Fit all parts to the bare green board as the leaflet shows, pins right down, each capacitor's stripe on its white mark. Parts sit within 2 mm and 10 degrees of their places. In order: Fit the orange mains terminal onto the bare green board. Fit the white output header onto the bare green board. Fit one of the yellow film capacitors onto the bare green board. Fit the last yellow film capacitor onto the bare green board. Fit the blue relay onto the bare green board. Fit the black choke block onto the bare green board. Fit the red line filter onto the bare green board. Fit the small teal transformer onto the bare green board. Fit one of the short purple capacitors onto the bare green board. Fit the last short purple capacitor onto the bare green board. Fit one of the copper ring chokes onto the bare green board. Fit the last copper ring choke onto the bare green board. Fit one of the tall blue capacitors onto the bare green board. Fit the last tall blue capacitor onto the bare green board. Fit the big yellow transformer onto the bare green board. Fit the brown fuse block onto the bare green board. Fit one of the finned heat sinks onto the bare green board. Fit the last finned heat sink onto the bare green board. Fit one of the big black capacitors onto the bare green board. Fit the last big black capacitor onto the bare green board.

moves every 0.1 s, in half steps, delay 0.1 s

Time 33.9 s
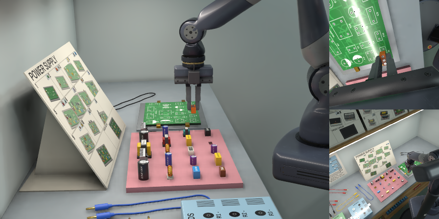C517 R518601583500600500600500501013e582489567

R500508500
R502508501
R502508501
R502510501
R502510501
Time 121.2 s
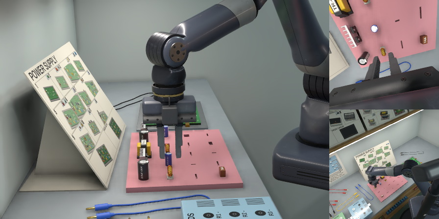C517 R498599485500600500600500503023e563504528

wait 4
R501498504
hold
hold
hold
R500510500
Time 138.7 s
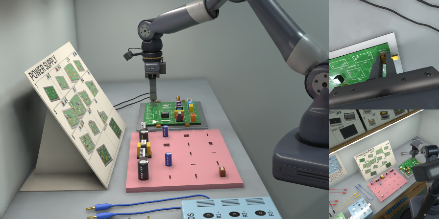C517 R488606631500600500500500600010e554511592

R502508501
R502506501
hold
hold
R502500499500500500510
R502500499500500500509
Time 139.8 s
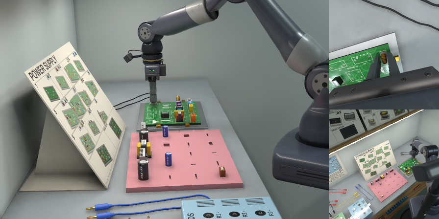C517 R488607631500600500500500600019e554512592

R503448497
R503444480
R506450454
R509462424
R510472397
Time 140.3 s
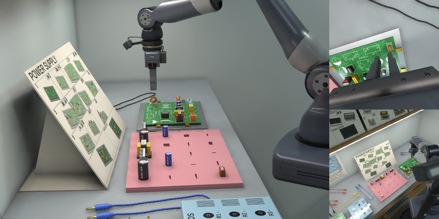C517 R488595624500600500500500600019e558506588

R513480379500498500509
R512486373
R512490373
R513494371
R513496369
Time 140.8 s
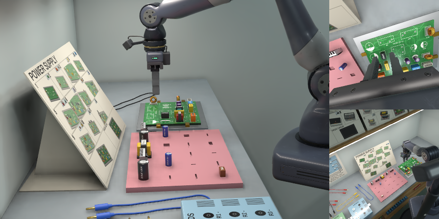C517 R491590591500600501499499600028e565497572

R513496371
R513498371498498499500
R512498375
R512500375
R513502371
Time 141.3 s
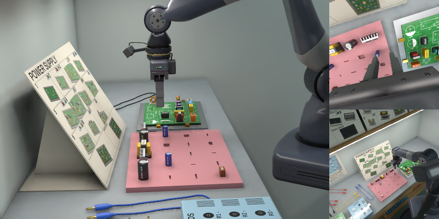C517 R493590555500600501498499600028e570494559

R511502368
R511504370498498501500
R512508375
R510512380
R509516392
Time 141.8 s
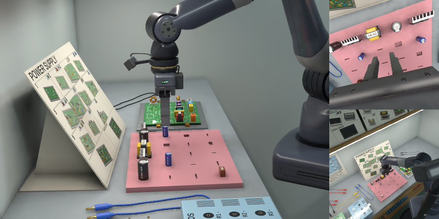C517 R496592520499600501497499600028e569495546

R508522411
R506526441498498499500
R504524472
R501518490
hold
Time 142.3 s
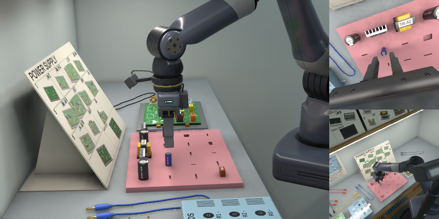C517 R498598502500600500497500600028e565500537

hold
R502498501
hold
R501504502
R501514504
R501522504502500501500
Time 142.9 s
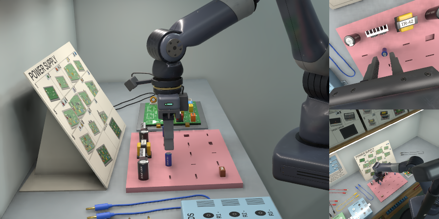C517 R497599502500600500497500600028e565500536

R501528502
R502526501
R502520501
R499512502
R499508502
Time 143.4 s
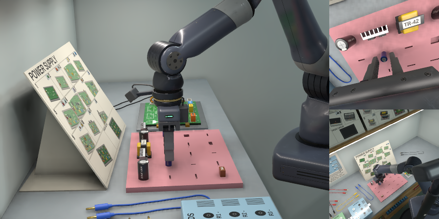C517 R497606502500600501496499600028e562502535

R502504501500502500471
hold
R502498501500500500500
R501498502
hold
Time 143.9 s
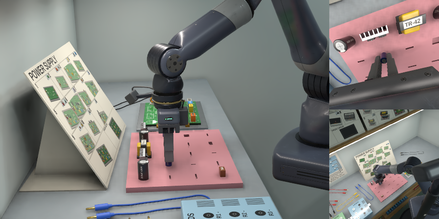C517 R497607502500600501497499600014e562502535

hold
R502492501
R502482501
R502468507500498500500
R502452517500494500500
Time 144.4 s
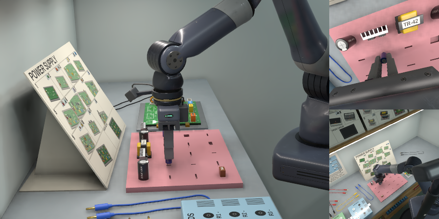C517 R497605502500600501497499600014e562502535

R502446540500486500500
R502450569500474500500
R501458596500464500500
R502470613500458500500
R502482621500454500500
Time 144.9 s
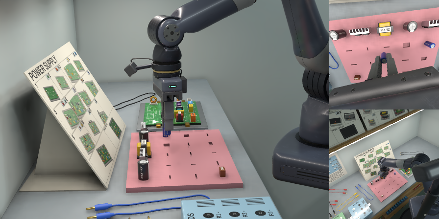C517 R497592520500600500474500597014e569496544

R501488625502452501500
R501490625502452501500
R502494623502454501500
R501496625502454501500
R502498627502452501500
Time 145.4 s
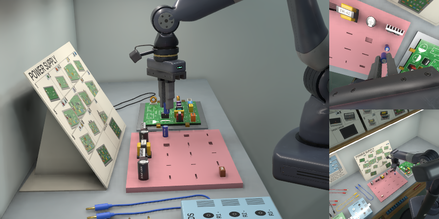C517 R498589553500600500435500576014e573492556

R503500625502452501500
R502502623502454501500
R501506625502454501500
R501508625502452501500
R501512625502452501500
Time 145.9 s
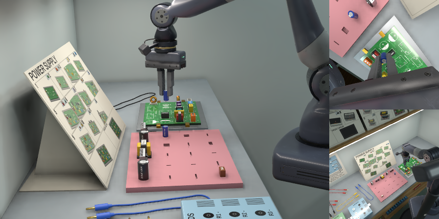C517 R498590588500600499408500540014e572493568

R500516620502454501500
R501526610502458501500
R501536587502466501500
R500540560502476501500
R501536534502488501500
